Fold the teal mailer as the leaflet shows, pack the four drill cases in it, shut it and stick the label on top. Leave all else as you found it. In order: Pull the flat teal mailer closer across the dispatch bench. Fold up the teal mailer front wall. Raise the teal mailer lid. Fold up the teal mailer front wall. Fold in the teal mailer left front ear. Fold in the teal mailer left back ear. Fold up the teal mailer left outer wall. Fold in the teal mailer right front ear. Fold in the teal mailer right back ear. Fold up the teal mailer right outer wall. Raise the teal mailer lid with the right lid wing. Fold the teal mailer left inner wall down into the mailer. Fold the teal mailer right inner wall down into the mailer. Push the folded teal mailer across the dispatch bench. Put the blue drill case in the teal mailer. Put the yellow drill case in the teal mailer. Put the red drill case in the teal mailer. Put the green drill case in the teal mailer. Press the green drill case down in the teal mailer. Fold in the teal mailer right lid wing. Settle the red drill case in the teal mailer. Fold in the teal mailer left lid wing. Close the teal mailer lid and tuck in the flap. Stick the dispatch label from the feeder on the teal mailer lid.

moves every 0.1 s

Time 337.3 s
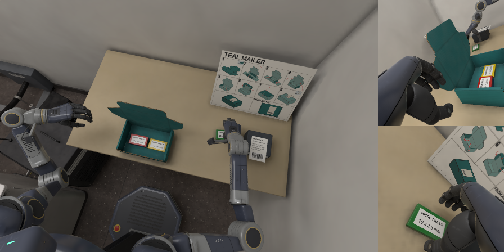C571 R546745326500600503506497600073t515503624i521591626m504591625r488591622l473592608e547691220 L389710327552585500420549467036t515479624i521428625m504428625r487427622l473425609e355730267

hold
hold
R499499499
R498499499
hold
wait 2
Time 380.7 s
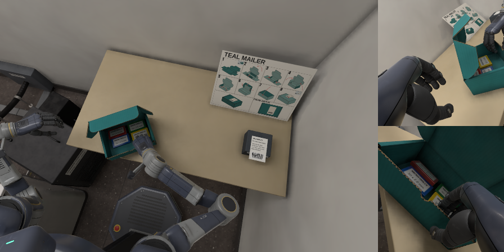C571 R443745308488598517443479579022t515528624i521563626m504565625r488564622l472568609e533707240 L356715321548587510427546449037t515479624i521428625m504428625r488427622l473425609e333726247

Rt500504500i500494500m500495500r500494500l500495500
Rt500504500i500494500m500495500r500494500l500495500
Rt500504500i500493500m500495500r500494500l500495500
Rt500504500i500493500m500495500r500494500l500495500
Rt499505500i500494499m500495500r500494499l500495500
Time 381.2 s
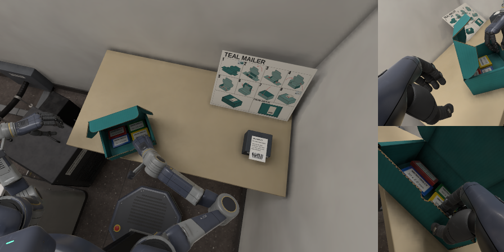C571 R443745308488598517443479579007t516534624i521554626m504557625r488554622l472560609e533707240 L356715321548587510427546449037t515479624i521428625m504428625r488427622l473425609e333726247

Rt499505500i500497499m500495500l500495500
Rt500505500m500495500l500495500
Rt500504499i500496499m500499500r500496500l500492500
Rt502521491i499486494m500496497
Rt505535481i498477489m501492495
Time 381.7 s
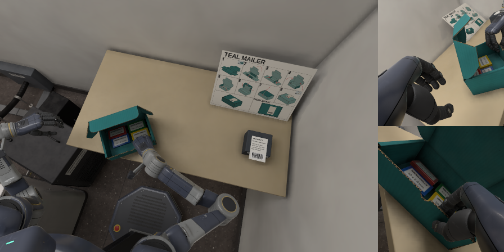C571 R443745308488598517443479579000t515538624i522553626m504552625r487549621l472550609e533707240 L357715321548587510427546449037t515479624i521428625m504428625r488427622l473425609e333726247

Rt506541474i497472485m501490494
Rt505539475
Rt505538476i497470484m500491495r500499500
Ri497469484m500490495r500498500
Ri497469483
R501499499r502493497
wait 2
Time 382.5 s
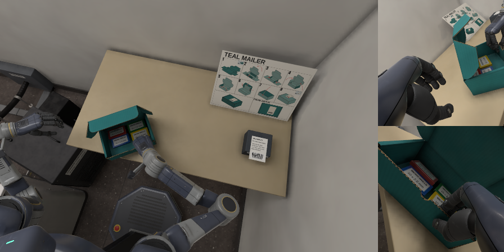C571 R443745308488598517443479579000t516541623i521553626m504550624r488546621l472549609e533707240 L356715321548587510427546449037t515479624i521428625m504428625r488427622l473425609e333726247

R505499494500504500500e501502495
R508499490500508500500
R509499489500510500500
R508499490500510500500
R508499490500510500500
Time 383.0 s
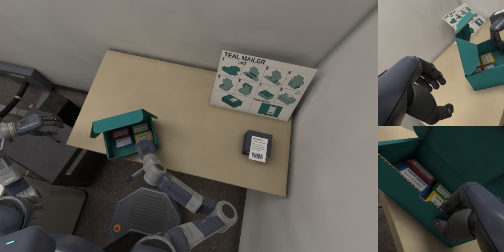C571 R447745304490598519456479587000t516540623i521552626m504550624r488547622l472549609e532712233 L356715320548587510427546449037t515479624i521428625m504428625r488427622l473425609e333726247

R509499490500510500500
R509499490500510500500
R508499490500510499500
R508500491500510499500
R507500492500510500500
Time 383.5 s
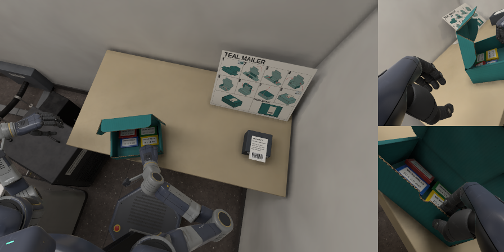C571 R452745299494598520473479594000t516540623i521552626m504550624r488548622l472549609e529719225 L356715321548587510427546449037t515479624i521428625m504428625r488427622l473425609e333726247

R507499492500510500500
R507499491499510500500t504539477i497471484r501493496
R507500491500510500500
R507500492500510500500
R507499492500509500500
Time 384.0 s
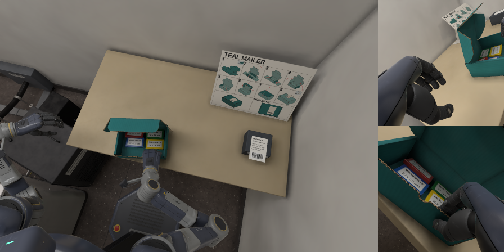C571 R455745295497598521489479597000t516540623i521552626m504550624r488548622l472549609e525723220 L356715321548587510427546449037t515479624i521428625m504428625r488427622l473425609e333726247

R507499493500509500500
R504500495
hold
R501499499500501500500
R501499499
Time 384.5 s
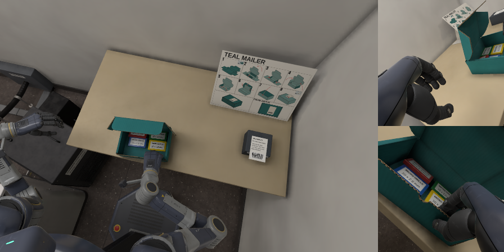C571 R457745293499598521497479598000t516540623i521552626m504550624r488548622l472549609e523724219 L356715321548587510427546449037t515479624i521428625m504428625r488427622l473425609e333726247

Rt502530485i498478490m500493496r501494497
Rt500511496i499492497m500497499r500498499
Rt500499500i500501500m500501500r500501500l500501500
Rt500498500i500502500m500502500r500502500l500503500
Rt500498500i500503500m500503500r500503500l500504500
Rt500497500i500504500m501504500r501504500l500505500
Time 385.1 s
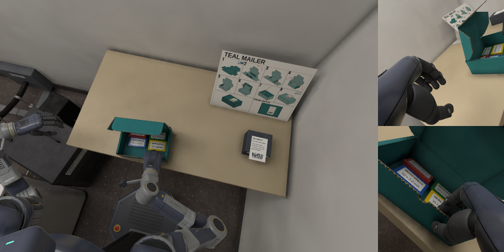C571 R457745293499598521497479598003t516536624i521555626m504553624r488551622l472553609e523725219 L356715321548587510427546449037t515479624i521428625m504428625r488427622l473425609e333726247

Rt500489500i500513500m500512501r501513500l499515500
Rt500485500i500517499m500518501r500517500l500520500
hold
Rm500508500r499510499l501509500
Rr499506499
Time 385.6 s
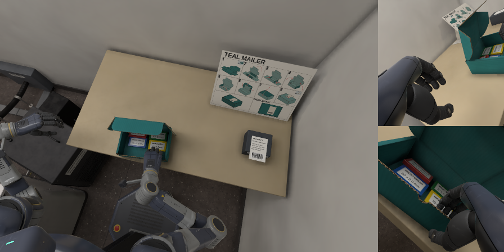C571 R457744293499598521497479598036t515521624i521572625m504572625r488570622l473574609e523725219 L357715321548587510427546449037t515479624i521428625m504428625r488427622l473425609e333726247

hold
R500497499r500502500
R500481498
R501464497500499499500i500501500m500501500r500501500l500501500e490504516
R506459496499495499500e497499517
